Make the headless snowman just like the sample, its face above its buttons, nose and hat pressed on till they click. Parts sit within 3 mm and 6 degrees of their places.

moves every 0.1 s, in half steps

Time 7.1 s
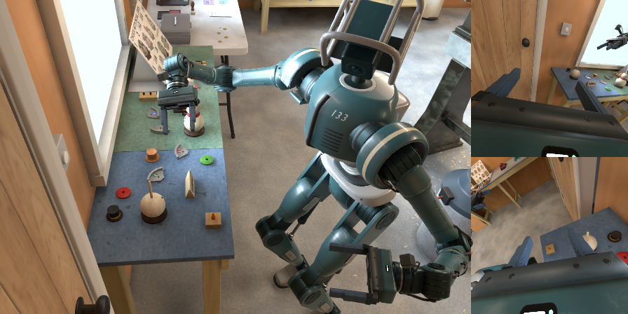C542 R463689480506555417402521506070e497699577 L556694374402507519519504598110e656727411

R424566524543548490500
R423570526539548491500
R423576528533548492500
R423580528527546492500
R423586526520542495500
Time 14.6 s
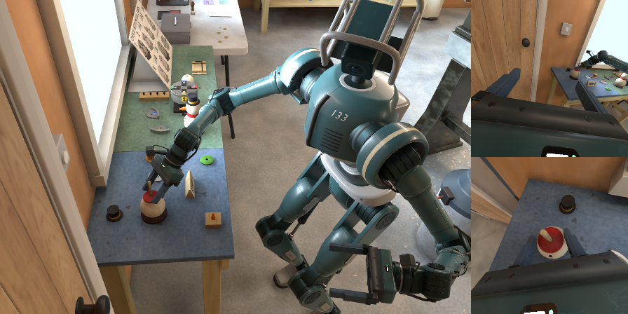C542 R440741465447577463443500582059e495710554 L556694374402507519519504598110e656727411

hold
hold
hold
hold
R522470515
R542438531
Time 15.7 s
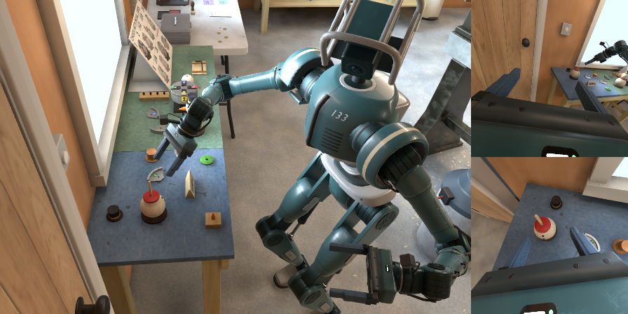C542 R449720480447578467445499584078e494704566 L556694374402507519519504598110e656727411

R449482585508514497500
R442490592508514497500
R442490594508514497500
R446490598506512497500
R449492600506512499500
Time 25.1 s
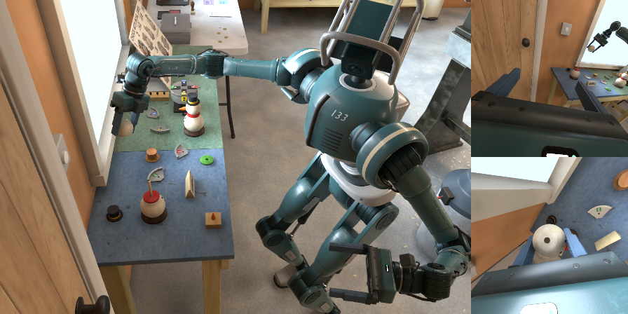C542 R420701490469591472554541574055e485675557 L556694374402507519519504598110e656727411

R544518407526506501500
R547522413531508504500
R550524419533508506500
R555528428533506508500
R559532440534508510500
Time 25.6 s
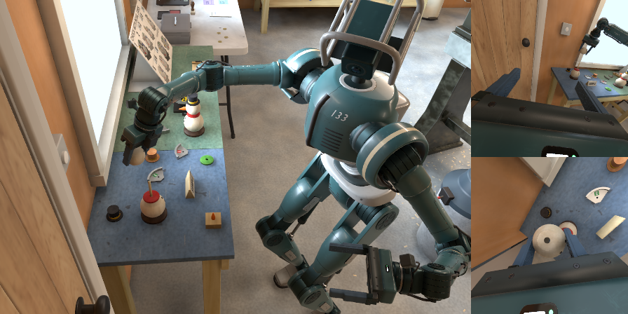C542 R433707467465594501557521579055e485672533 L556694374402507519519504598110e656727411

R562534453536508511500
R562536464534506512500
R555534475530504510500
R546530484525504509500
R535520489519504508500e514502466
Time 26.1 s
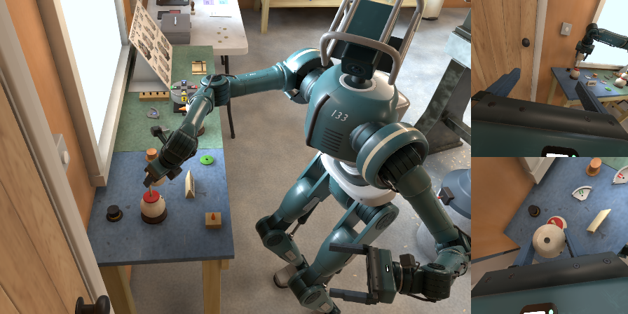C542 R448715459456585529560504580055e490674516 L556694374402507519519504598110e656727411

R524514495513502504500e507492479
R512506498e503490490
R506504499502502500500e501494494
Re501492496
hold
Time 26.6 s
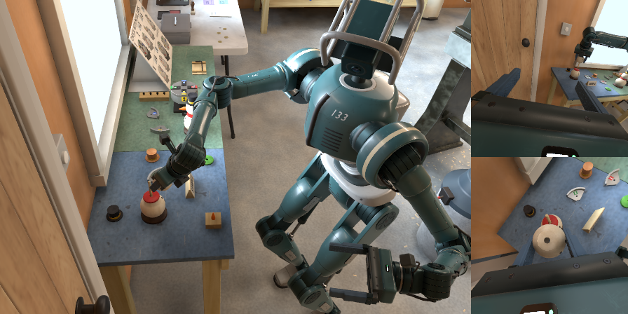C542 R452718458455582535562500579055e491672513 L556694374402507519519504598110e656726411

Re500486500 Le500498500
hold
hold
hold
R478500517500498502500
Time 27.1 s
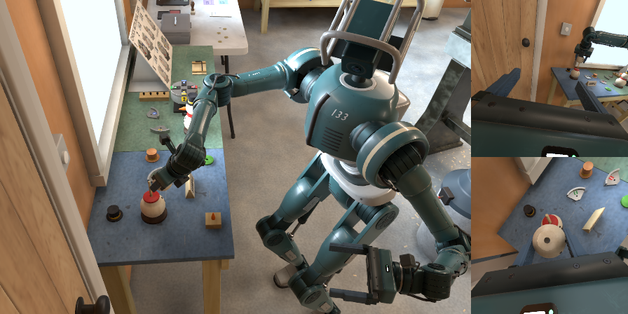C542 R452718458455582535562500579055e491670513 L556694374402507519519504598110e656726412

R456502532
R447504539
R452506537502498500500
R467510527
R480514515
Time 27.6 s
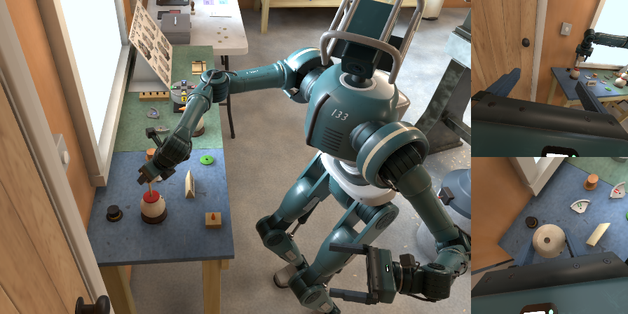C542 R440719466454582535560500580055e488671519 L556694374402507519519504598110e656726412

R491520507
R496526503
R500536500
R500546498
R500552500
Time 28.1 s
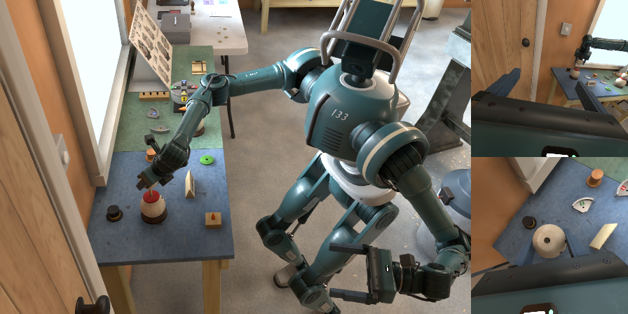C542 R439728467454582535560500580055e488675519 L556694374402507519519504598110e656726412

R500552500
R500542500
R500530500
R500516500
R500506500500500500521
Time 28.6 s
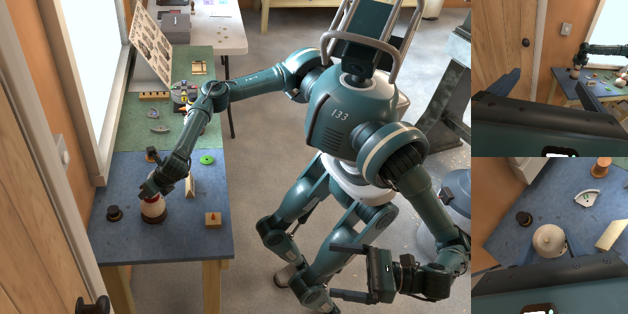C542 R439737467454582535560500580055e489680518 L556694374402507519519504598110e656726412

R500502500
hold
R500500500
hold
hold
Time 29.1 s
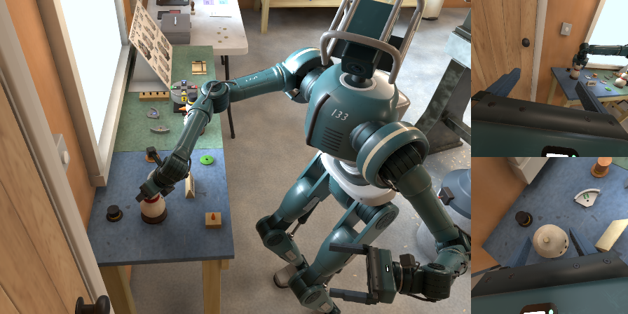C542 R439738467454582535560500580076e489680518 L556694374402507519519504598110e656726412

R520466485 L476528531487512494460
R537432471 L450556563474524487460
R538420467498494500500 L441566576470528486460
R524428471498486500482 L442566578468528484460
R499438480498470502500 L442564578467530482460
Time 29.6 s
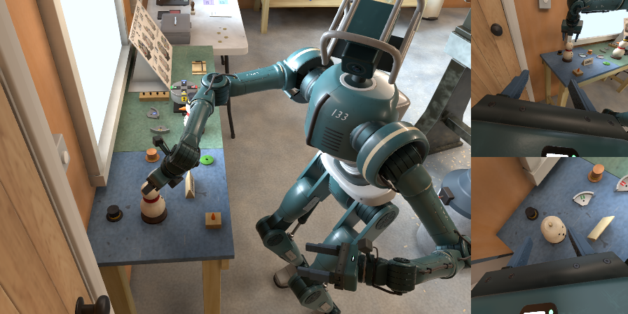C542 R446721460451582530554501584067e489673517 L543708391410524536541523588074e654725407

R476450487498454502500 L441564576467530480460
R457466494498444500500 L439564577467530478466
R447476495498440500500 L440562579465530478500
R439490496496440501500 L445556572467526478500
R433500499496442501500 L448552567471522480500e419468420
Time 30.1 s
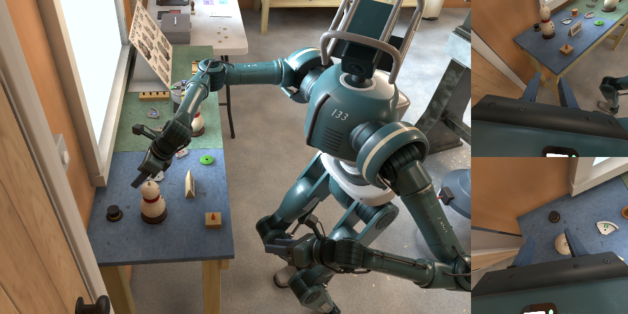C542 R433714459442582500504504600058e486668530 L528725411428553545567536564036e643715385

R428518501498446498500 L450550565475518479500e397512455
R422532502498446498500 L446550566477516477500e379548488
R426550504498444500500 L442546568479514477500e368556507
R433568511496442503500 L439544575483508476500
R445582511497440506500 L436538579491502475500
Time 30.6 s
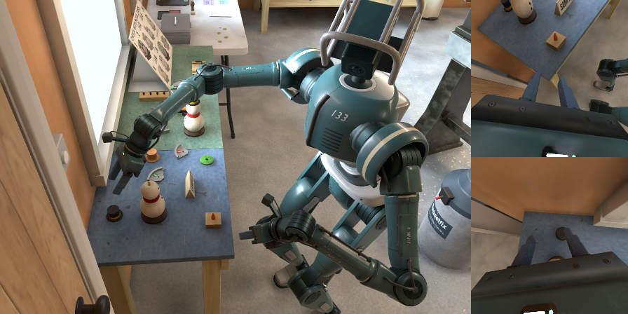C542 R414726460451581470454505589058e485676538 L513738430447574541581531549036e611725382

R459588513497438510500 L434532581497498474500
R478588513497442510500 L434528583505494473500
R488578514497450510500 L434520583511490474500
R495562511499462510500 L440512581513490476500
R499544508501474508500 L449506569514494480500
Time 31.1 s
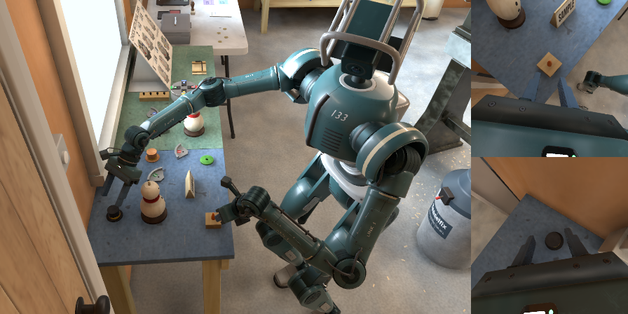C542 R409746463462577449420501560058e486690540 L496744452463582543583508555036e579731397

R501526504501484504500 L463504553510496485500
R500514502500490502500 L474502536507498493500
R502510500 L483500522504498497500
L491498511
L497500504502500500500
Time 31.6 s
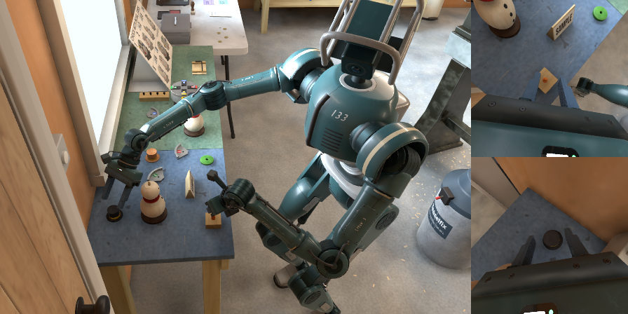C542 R410749464464576446417500555058e487693539 L491744459467582546582500557036e570731405

L498500502
hold
hold
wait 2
R497510496 L494512501
R493522491500498498500 L490524503
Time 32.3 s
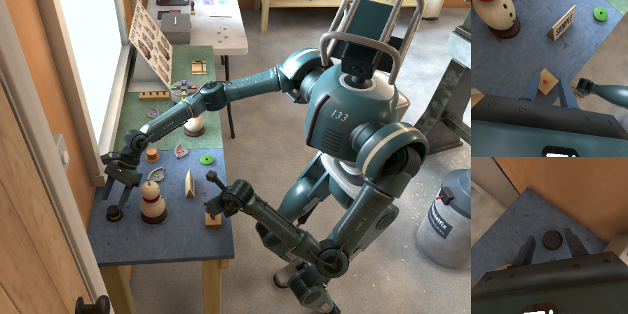C542 R409750463464577446416500555058e487693538 L490745460467582547582500557036e570731405

R495532491 L490534503502498500500
R497536492 L494536501
R498536498 L496536501
R498534498500500500462 L498532502500500500464
R498524500 L500522500
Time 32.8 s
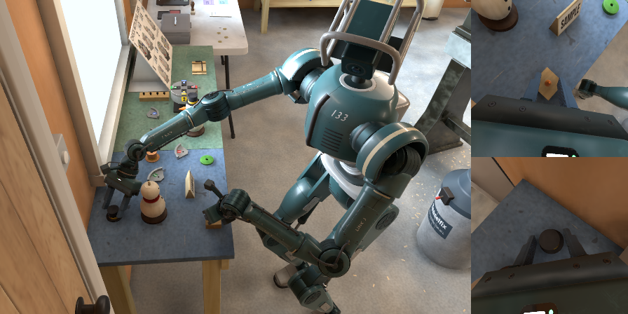C542 R408759462466577446416501554050e490697529 L489754460467582548582499558029e572734407

R500512498 L500512500
R500504500
hold
hold
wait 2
R500474502 L500486500
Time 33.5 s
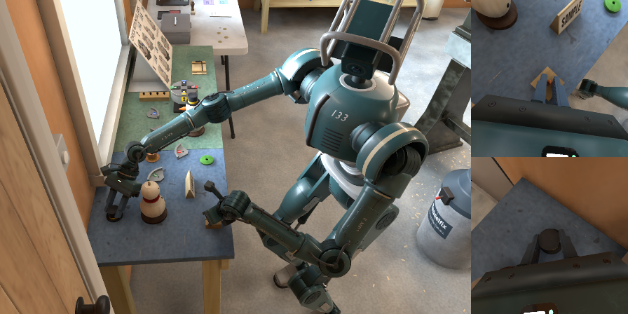C542 R408760462465577446416501554036e490697527 L489755460467582548582499558012e573734407

R500446502 L500470500
R504422501502498502500 L498456500498502502500e484484488
R509418505504494501500 L498452498495504507500
R515414510508490501500 L494456499488512514500
R522410515510488501500 L492462501479520523500
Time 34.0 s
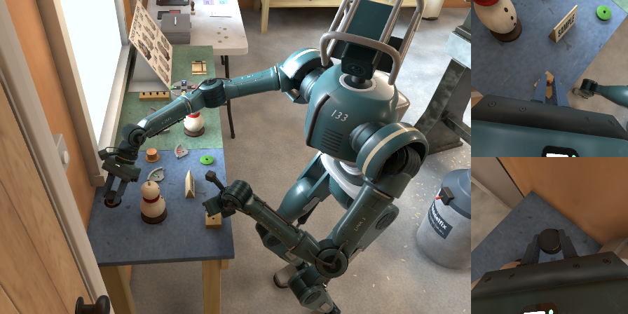C542 R410741463466578448414497551036e486689539 L488745460465582545584506554012e569730405

R531408518510484501500 L490470501469526528500
R541412523508482499500 L488480500462530531500
R554420527504480499500 L488488500456532530500
R564430530500480500500 L488490500455532528500
R575450533496478499500e510478579 L488492500455534528500
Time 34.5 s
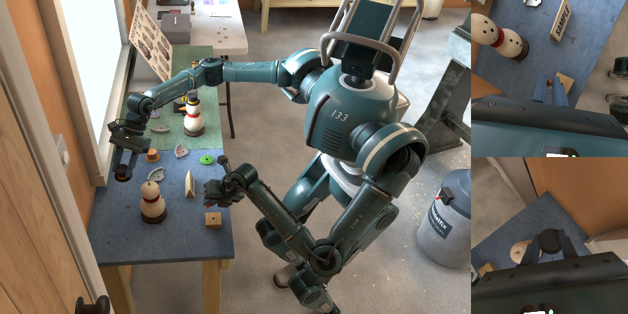C542 R422719470474581448407494537036e485678556 L485740460452583527588543520012e564725402

R583468531492476497500e517492581 L488492502455534528500
R578488528489478495500 L488490504455532528500
R567502521489482495500 L485486506456532530500
R548510512493486495500 L485486506458532534500e490478485
R531512506496490497500 L483484506458532536500e494480483
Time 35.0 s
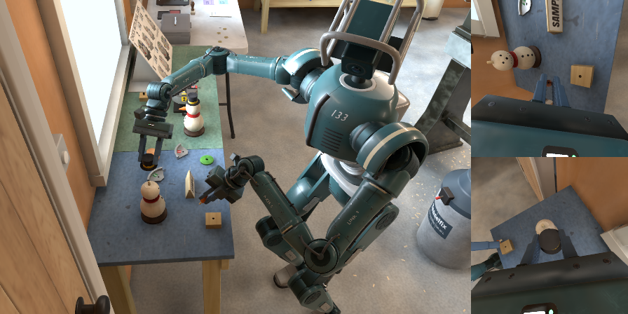C542 R440716476486577438402499521036e490679573 L481737461435575511571565472012e561719398

R516508502 L481482511459530538500e496486488
R508506503498498498500 L479480513461526539500e497488492
L480478515463524539500
R502502500 L482478516466522537500
L486480514476516529500
